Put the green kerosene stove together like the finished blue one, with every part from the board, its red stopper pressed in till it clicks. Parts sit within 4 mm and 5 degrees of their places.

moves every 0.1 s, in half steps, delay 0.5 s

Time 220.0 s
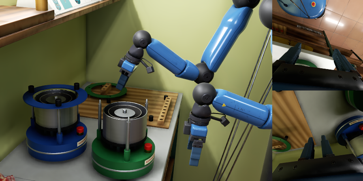C521 R490633596465593510473500404024e579615605 L558659505494600500492500400094e639618507

R501534602500526500500
R501534605500526500500
R501532605500526500500
R501532605502526499500
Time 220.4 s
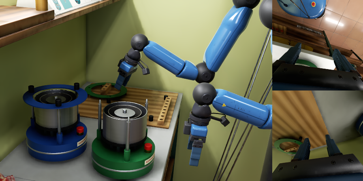C521 R490641619467593517454500411047e582617612 L558659505494600500492500400094e639618507

R501530605502528499500
R501530605500528500500
R502530604500526500500
R502528604500526500500
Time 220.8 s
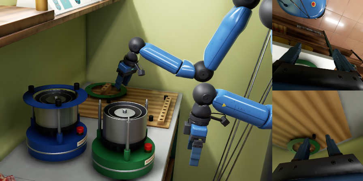C521 R489649642472593522437500422047e582617618 L558659505494600500492500400094e639618507

R502526606500526500500
R502524606500526500500
R502524604500528500500
R503520598500526500500
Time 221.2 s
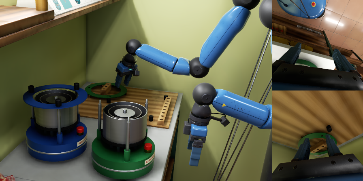C521 R490656666478594527423500437047e578615625 L558659505494600500492500400094e639618507

R503514588500522500500
R502508562500516500500
R501504536500510500500
R500502517501506502500
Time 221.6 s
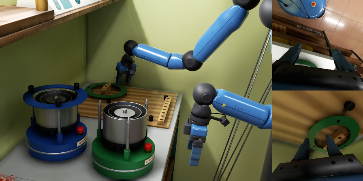C521 R490662689484594531411500454047e572610634 L558659505494600500492500400094e639618507

hold
hold
hold
hold
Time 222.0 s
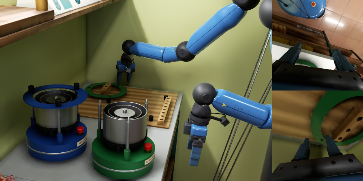C521 R491665706489594532405500468047e565601646 L558659505494600500492500400094e639618507

R499510498499500498500
R498522497
R499534498
R499540498
R500534500
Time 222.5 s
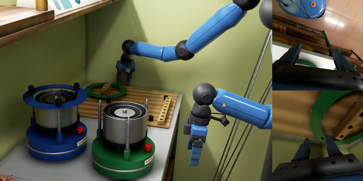C521 R491665707489594533405500469047e565600646 L558659505494600500492500400094e639618507

R500522500500498500500
R500508500
hold
R500500500500500500460
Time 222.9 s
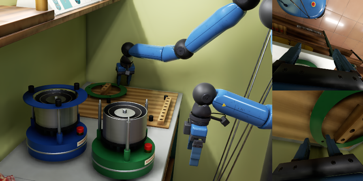C521 R490670707490594532405500469047e563599646 L558659505494600500492500400094e639618507

R500500500500500500460
R500498500500500500460
hold
hold
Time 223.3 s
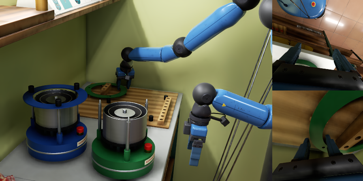C521 R490675707490594532405500468047e562597647 L558659505494600500492500400094e639618507

hold
R500500500500500500461
hold
hold
